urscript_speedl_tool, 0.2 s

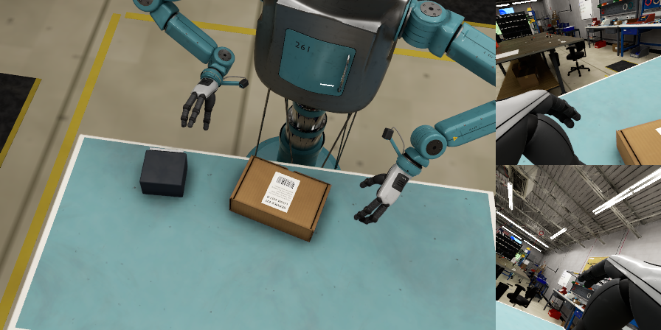R -79 1173 849, -18 57 -80, -37 -79 -48, 96, tips 15 -12 123, 22 105 124, 4 106 126. L 357 1177 627, -49 87 11, 22 0 98, 82, tips 15 2 125, 21 -97 126, 4 -94 126. Base. Camera 1365, 4 85 52, 100 -5 0

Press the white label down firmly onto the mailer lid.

speedl(in_tool([0.000, 0.000, 0.000, 0.00, 0.00, 0.00]), a=5) # right
rq_move(0) # right
set_thumb([0.000, 0.000, 0.000]) # right
set_index([0.000, 0.000, 0.000]) # right
set_middle([0.000, 0.000, 0.000]) # right
speedl(in_tool([-0.114, -0.056, -0.122, 0.00, 0.00, 0.00]), a=5) # left
rq_move(2) # left
set_thumb([0.000, 0.028, -0.009]) # left
set_index([0.000, -0.011, -0.004]) # left
set_middle([0.000, -0.016, -0.004]) # left
set_base([0.000, 0.000, 0.00])
